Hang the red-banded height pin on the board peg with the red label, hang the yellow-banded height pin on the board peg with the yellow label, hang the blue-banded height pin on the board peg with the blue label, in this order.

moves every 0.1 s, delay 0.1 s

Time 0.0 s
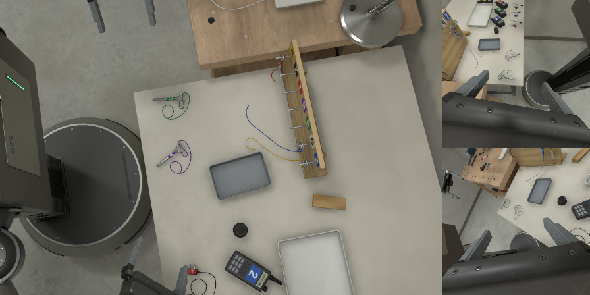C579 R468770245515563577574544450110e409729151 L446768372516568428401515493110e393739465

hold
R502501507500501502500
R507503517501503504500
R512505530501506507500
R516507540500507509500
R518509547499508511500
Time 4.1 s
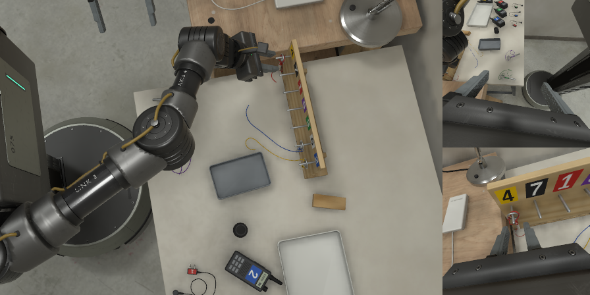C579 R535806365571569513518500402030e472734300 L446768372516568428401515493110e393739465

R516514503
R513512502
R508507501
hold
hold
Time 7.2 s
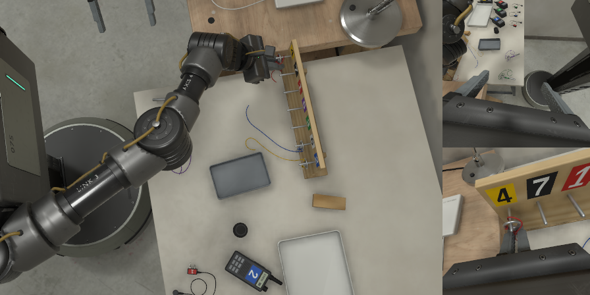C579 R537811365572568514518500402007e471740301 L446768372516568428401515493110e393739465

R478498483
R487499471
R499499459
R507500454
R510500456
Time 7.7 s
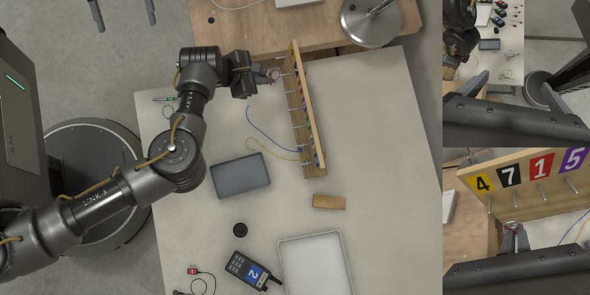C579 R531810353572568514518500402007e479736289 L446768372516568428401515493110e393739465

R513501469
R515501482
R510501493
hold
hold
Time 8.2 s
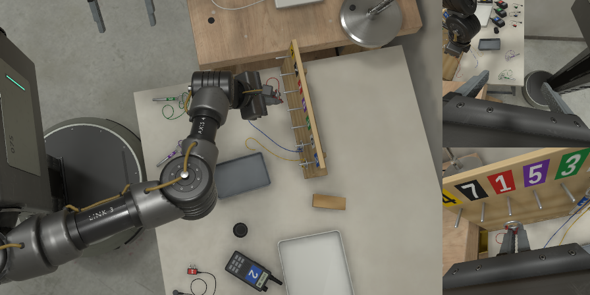C579 R537810342572569513518500402007e484735276 L446768372516568428401515493110e393739465

hold
hold
hold
hold
hold
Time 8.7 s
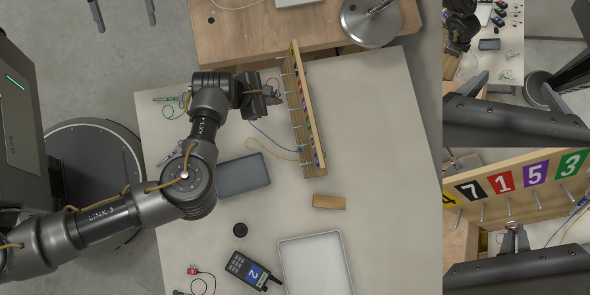C579 R537810342572568513518500402007e484735276 L446768372516568428401515493110e393739465

hold
hold
hold
hold
hold
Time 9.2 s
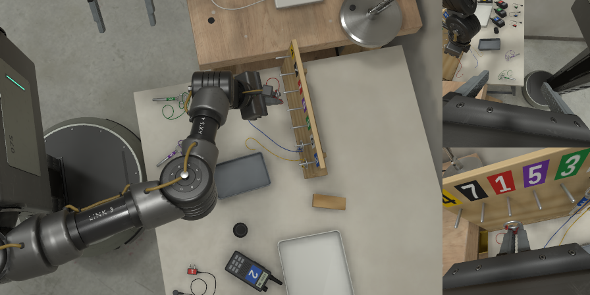C579 R537810342572568513518500402007e484735276 L446768372516568428401515493110e393739465

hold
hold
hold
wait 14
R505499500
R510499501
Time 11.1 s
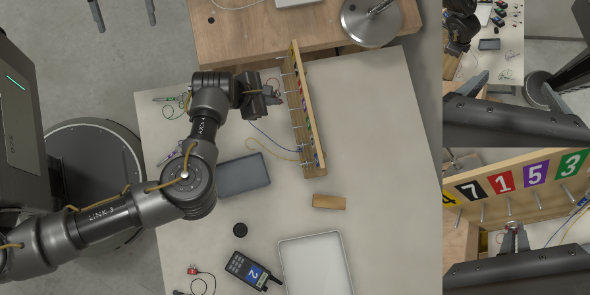C579 R537810342572568513518500402007e484735276 L446768372516568428401515493110e393739465

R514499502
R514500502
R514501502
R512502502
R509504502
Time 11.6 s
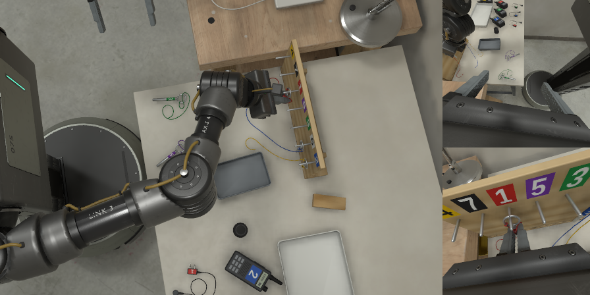C579 R543810343572569513518500402007e484736277 L446768372516568428401515493110e393739465

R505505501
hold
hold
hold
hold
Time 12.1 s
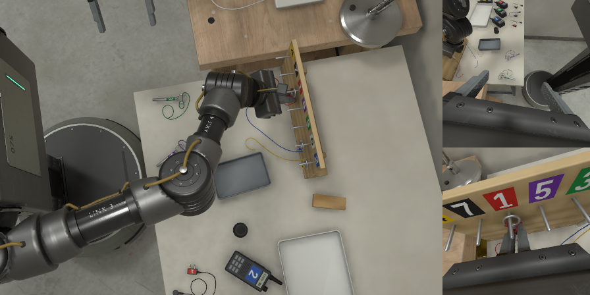C579 R545812343572568513518500402007e483737278 L446768372516568428401515493110e393739465

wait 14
R500500500500500500523
hold
hold
hold
hold
R493495498
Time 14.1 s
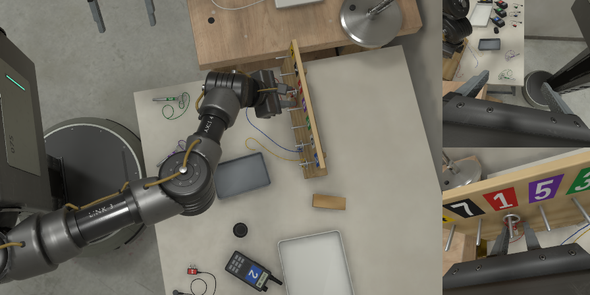C579 R545812343572568513518500402030e483737278 L446768372516568428401515493110e393739465

R483487497
R474478491
R468473483
R476476469
R491487456499501501500
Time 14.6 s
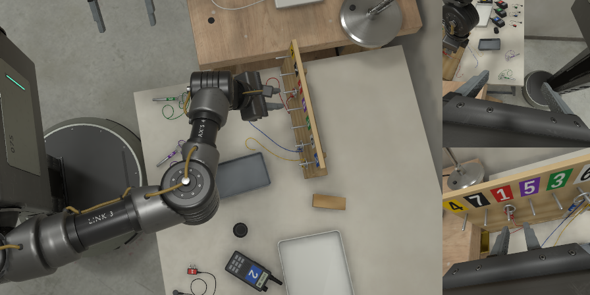C579 R535803339572568514519501402030e485732273 L446768372516568428401515493110e393739465

R503496445499501502500
R508500442
R508500446500500502500
R507500455
R504500470
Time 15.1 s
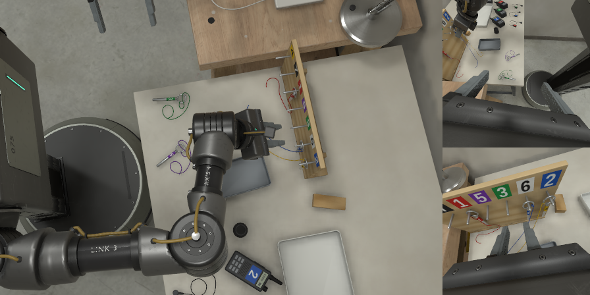C579 R536801316571570513518500402030e489728250 L446768372516568428401515493110e393739465

R502501486
hold
hold
hold
R505500487
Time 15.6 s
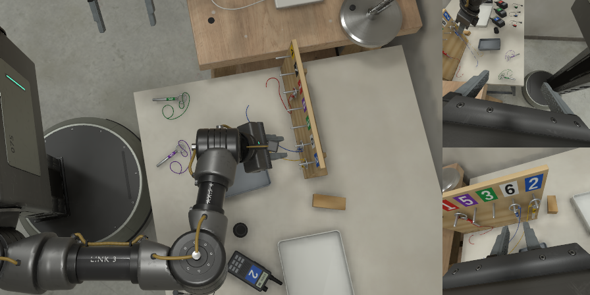C579 R537801308570570513518500402030e489728242 L446768372516568428401515493110e393739465

R512501476499501500500
R521508470
R526515475
R526519485e498512488
R522519496e500511500
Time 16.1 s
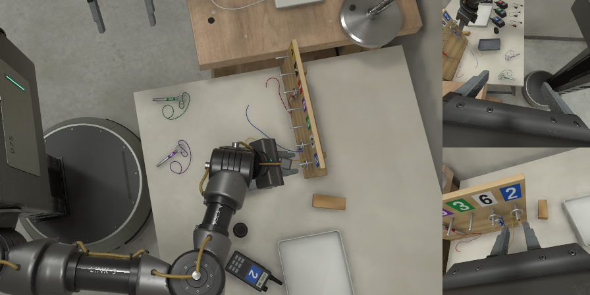C579 R546805298570570511517499401030e489730233 L446768371516568428401515493110e393739465

R517517503
R514514503
R509508502
hold
R500500500
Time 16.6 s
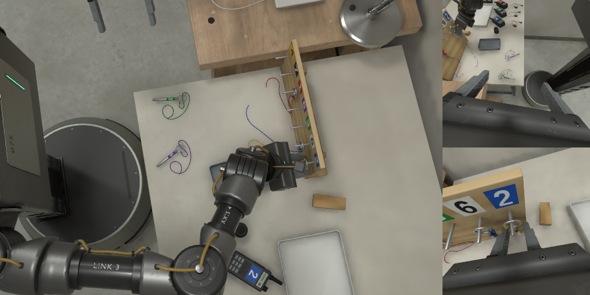C579 R553812298570570512517499401030e489735235 L446768372516568428401515493110e393739465

R499500500500500500470
hold
hold
hold
hold
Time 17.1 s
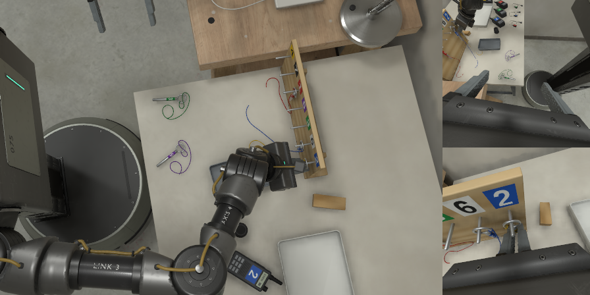C579 R553812298570570512517499401007e489735235 L446768372516568428401515493110e393739465

hold
hold
hold
hold
R497497500
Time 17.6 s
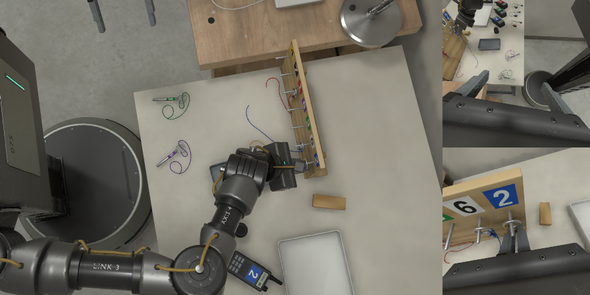C579 R553812298570570512517499401006e489735235 L446768372516568428401515493110e393739465

R494494500
R487494498
R480496497
R472497499
R468497505
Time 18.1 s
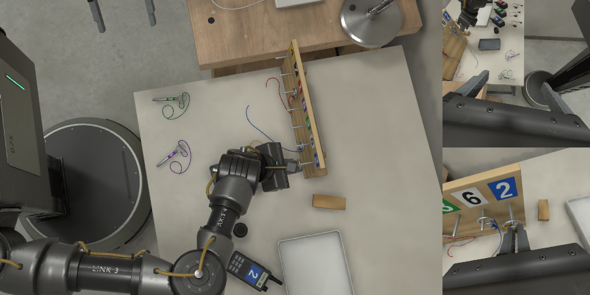C579 R547810298570570512517499401006e489734233 L446768372516568428401515493110e393739465

R473498523500500500500
R481499541e503500542
R488500554e502501556
R490500557e499501559
R490500556
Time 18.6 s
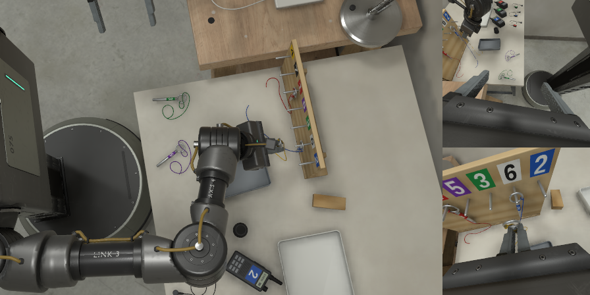C579 R536810313570570512517500402006e490733245 L446768372516568428401515493110e393739465

R490499555
R490499554
R490499554
R490500555
R490500556
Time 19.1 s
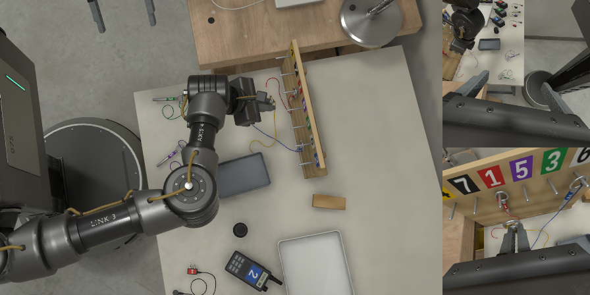C579 R532809340570571512517499401006e485736272 L446768372516568428401515493110e393739465

R492499554
R496499550
R505500538
R513501523
R512500510
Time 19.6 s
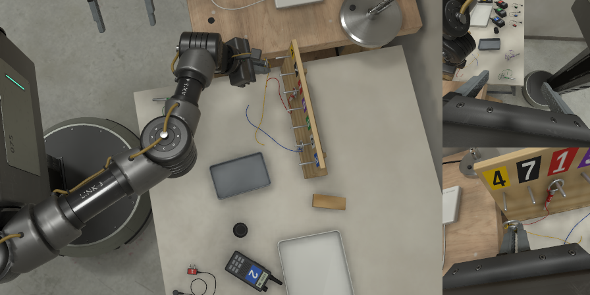C579 R530810363570571511517499401006e474739296 L446768372516568428401515493110e393739465

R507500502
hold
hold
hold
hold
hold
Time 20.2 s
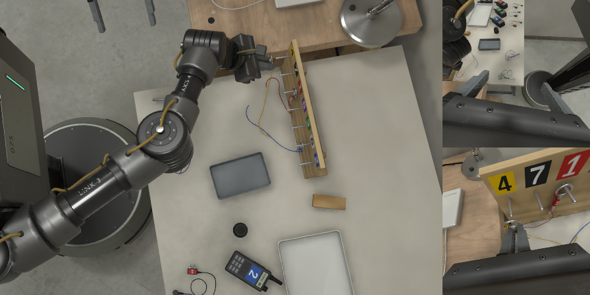C579 R532810365570570512517499401006e472740299 L446768372516568428401515493110e393739465

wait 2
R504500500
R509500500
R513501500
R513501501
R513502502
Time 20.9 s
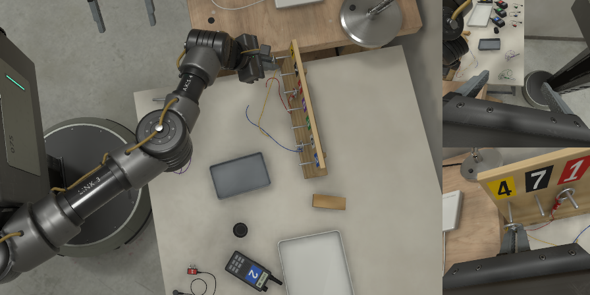C579 R535810365570571512517499401006e471741300 L446768372516568428401515493110e393739465

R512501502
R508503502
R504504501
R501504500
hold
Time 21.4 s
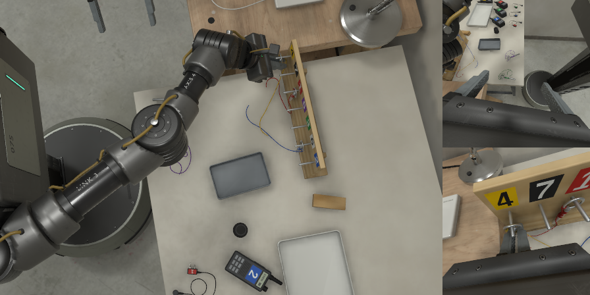C579 R540812366570571512517499401006e469743303 L446768372516568428401515493110e393739465

hold
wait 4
R500500500500500500523
hold
hold
hold
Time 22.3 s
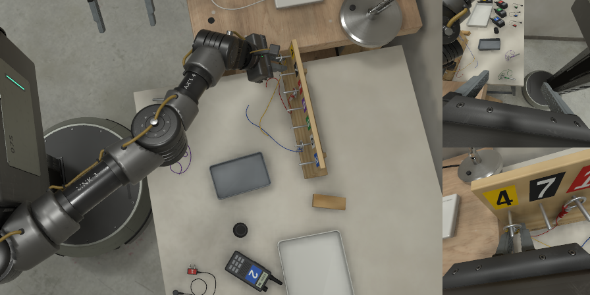C579 R540812366570571512517499401023e469743303 L446768372516568428401515493110e393739465

R499499499
R492493498
R482484496
R473476489
R469472480
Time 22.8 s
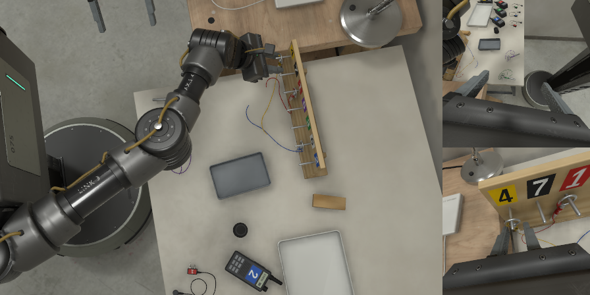C579 R536808365570570512517500402029e471741301 L446768372516568428401515493110e393739465

R479478465e522476464
R495489452500500500500e525484455
R507498443
R510501442
R510501442
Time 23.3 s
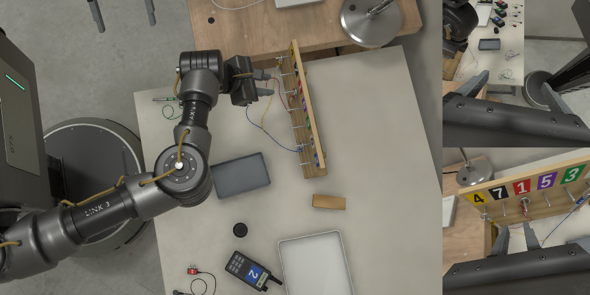C579 R531801345570570513518500402029e482732281 L446768372516568428401515493110e393739465

R509501442500500500500
R508500448
R507501457
R505501473
R502501488
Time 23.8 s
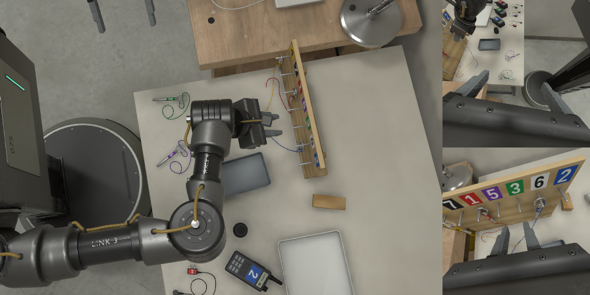C579 R535802320571570513518500402029e489731256 L446768371516568428401515493110e393739465

hold
hold
hold
hold
hold
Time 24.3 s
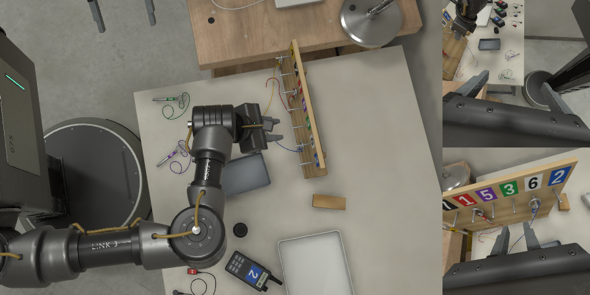C579 R535802319570570513518500402029e489731253 L446768372516568428401515493110e393739465

R506500488
R512501476
R521507470
R525514475
R526519485
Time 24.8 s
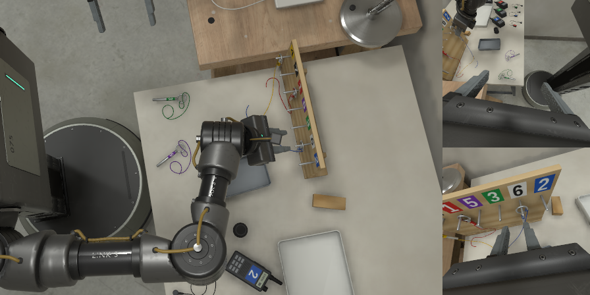C579 R541803311570570512518500402029e489731245 L446768372516568428401515493110e393739465

R522519496
R518517503
R514514504
R508509502
hold
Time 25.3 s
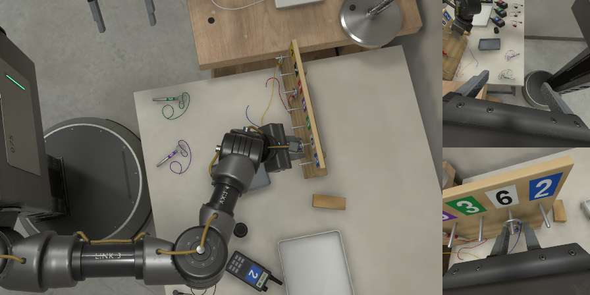C579 R551812310570570512518500402029e489737244 L446768372516568428401515493110e393739465

hold
R500500500501500500470
R500500500
hold
hold
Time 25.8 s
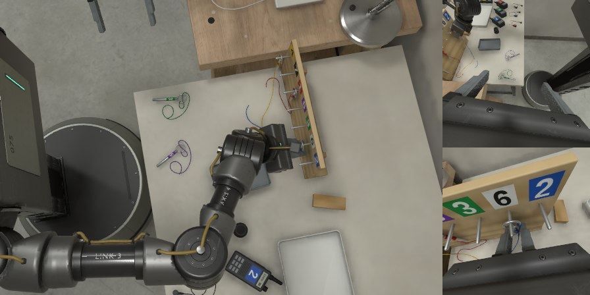C579 R551812309570570513518500402010e489738243 L446768372516568428401515493110e393739465

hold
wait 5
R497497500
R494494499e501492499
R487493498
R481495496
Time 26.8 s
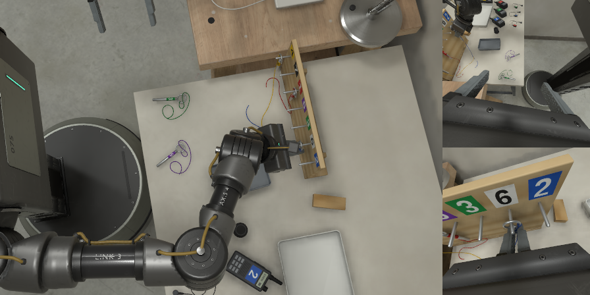C579 R550811309570570513518501402007e489737243 L446768372516568428401515493110e393739465

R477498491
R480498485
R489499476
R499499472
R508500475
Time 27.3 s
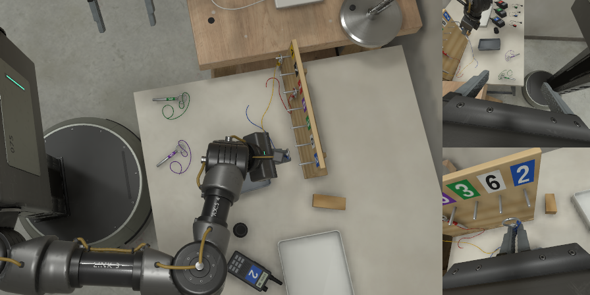C579 R541810302570570513518500402006e489735237 L446768372516568428401515493110e393739465

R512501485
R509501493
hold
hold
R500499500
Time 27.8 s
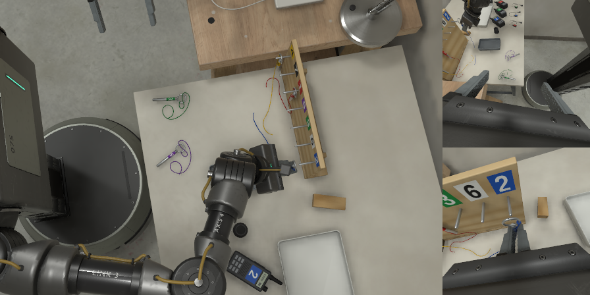C579 R545810297570570513518500402006e488735230 L446768372516568428401515493110e393739465

hold
hold
hold
hold
hold
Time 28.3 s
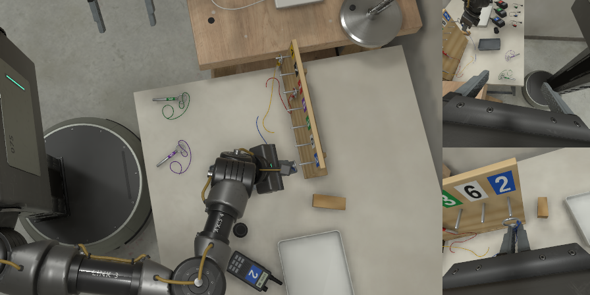C579 R545810297570570513518500402006e488735230 L446768372516568428401515493110e393739465

hold
hold
R500500500
hold
hold
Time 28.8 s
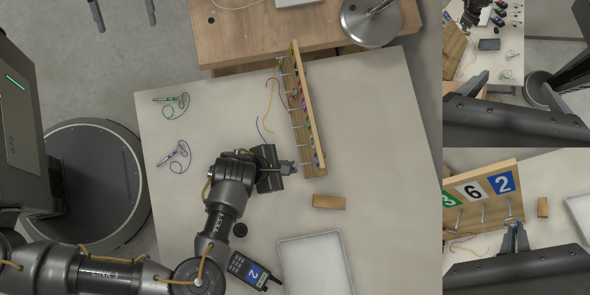C579 R545810297570570513518500402006e488735230 L446768372516568428401515493110e393739465

R503501500
R507503501
R511503502
R512502502
R512501502
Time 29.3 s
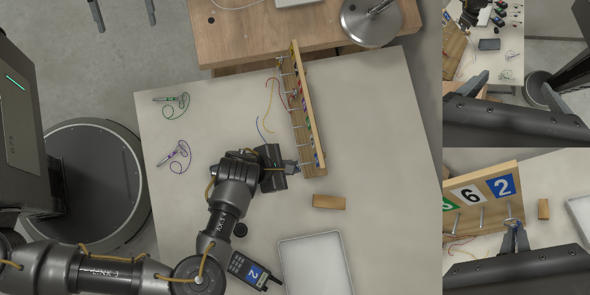C579 R548811297570570513517500402006e488736231 L446768372516568428401515493110e393739465

R512502502
R509503501
R505505501
R502504500
hold
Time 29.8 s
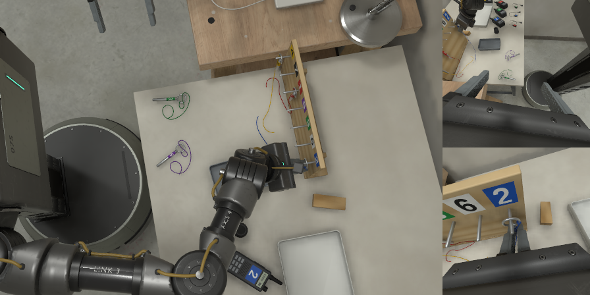C579 R552813298570570513518500402006e489737233 L446768372516568428401515493110e393739465

hold
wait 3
R500500500500500500523
hold
hold
hold
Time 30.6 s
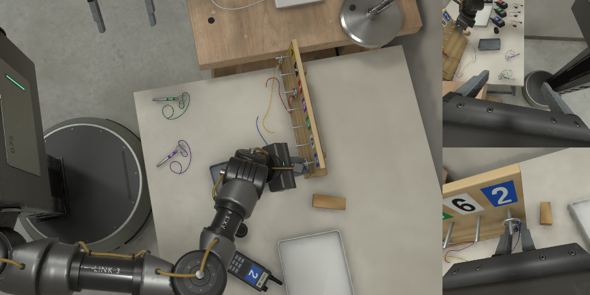C579 R553813298570570513518500402025e489737233 L446768372516568428401515493110e393739465

R497498500
R490491498
R481482496500500500508
R472474495e499479491
R466470495500500500540
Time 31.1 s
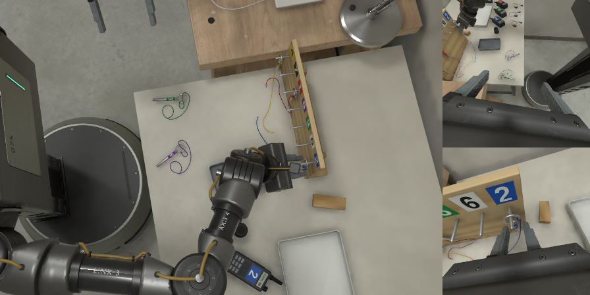C579 R549810297570570513518501402029e488735231 L446768372516568428401515493110e393739465

R463467494499500500540
R464468494499500501540
R470472494499500501540
R477478495500501500530e497474502
R487489497
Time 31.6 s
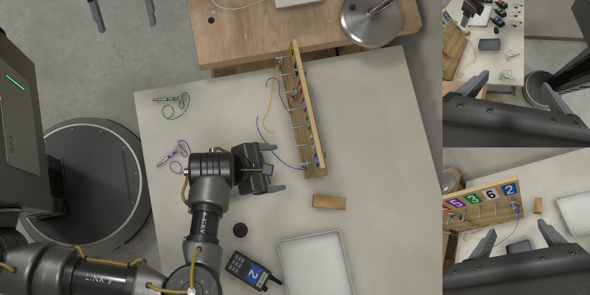C579 R533795295570570513518500402094e487724228 L446768372516568428401515493110e393739465

hold
R500500500499500501500
hold
R500500500
hold
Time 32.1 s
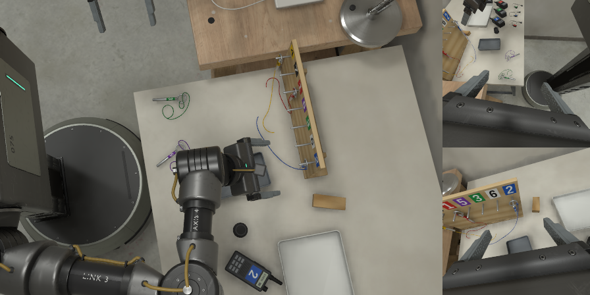C579 R530792294570570512517500402110e487719229 L446768372516568428401515493110e393739465

hold
hold
hold
hold
hold
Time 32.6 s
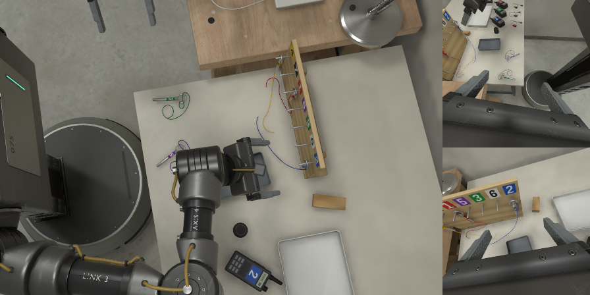C579 R529792294570570512517500402110e487719229 L446768372516568428401515493110e393739465

hold
hold
hold
hold
hold
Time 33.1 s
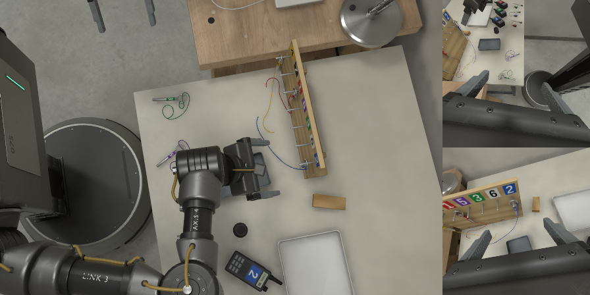C579 R529792294570570512518500402110e487719229 L446768372516568428401515493110e393739465

done
